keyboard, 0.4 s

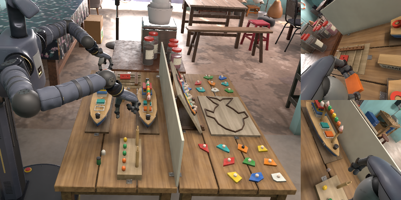R -66 714 1166, 0 100 0, 80 0 60, 67, tips 15 5 125, 24 88 126, 6 88 125, -10 40 66, -22 39 60. L -232 771 1746, 1 100 0, -75 1 -67, 37, tips 15 -22 124, 23 -74 125, 6 -74 125, -10 -42 56, -22 -41 51. Camera 914, 3 48 88, 100 -6 0

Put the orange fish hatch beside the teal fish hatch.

R> d33 r6 s87 e11 x1 L> d3 r21 s91 e11 x15
